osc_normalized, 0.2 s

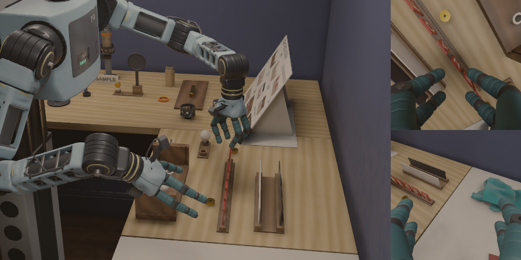R 451 -323 227, 67 47 -57, 57 -82 0, 112, tips 19 -66 131, 19 66 131, -19 66 131, -19 -66 131. L 497 85 154, 0 0 -100, -86 52 0, 29, tips 19 22 131, 19 -22 131, -19 -22 131, -19 22 131. Base. Camera 668 -1361 895, -17 88 -44, 98 19 1

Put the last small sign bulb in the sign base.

[0.000, 0.000, 0.000, 0.000, 0.000, 0.000, -1.00, 0.000, 0.000, 0.000, 0.000, 0.000, 0.000, 0.000, 0.000, 0.000, 0.000, 0.000, 0.000, -0.040, 0.224, -0.005, 0.003, 0.003, 0.463, 0.49, 0.000, 0.000, 0.000, 0.000, 0.000, 0.000, 0.000, 0.000, 0.000, 0.000, 0.000, 0.000, 0.000, 0.000, 0.000]
